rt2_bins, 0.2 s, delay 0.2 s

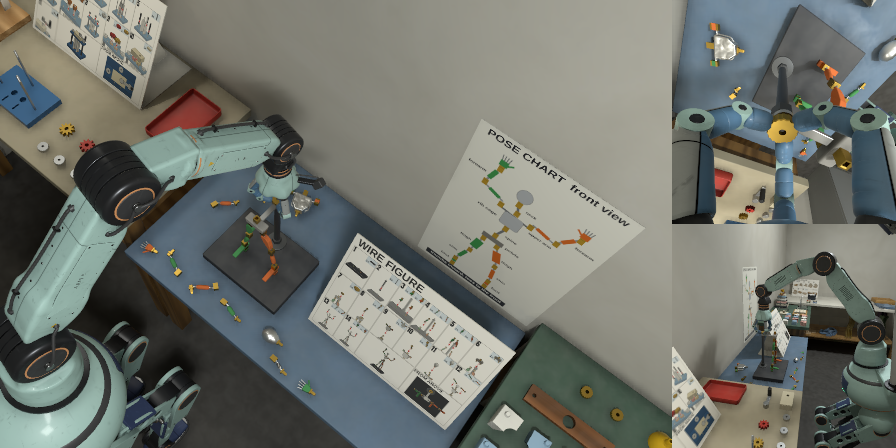R 514 -106 906, -1 0 -100, -100 1 1, 20, tips 0 -20 132, 16 8 132, -15 9 132. Base. Camera -13 -545 2192, 40 21 -89, 62 -78 9

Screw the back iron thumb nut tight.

0 128 128 128 128 128 128 211 128 123 130 133 131 131 122 131 131 128 128 128
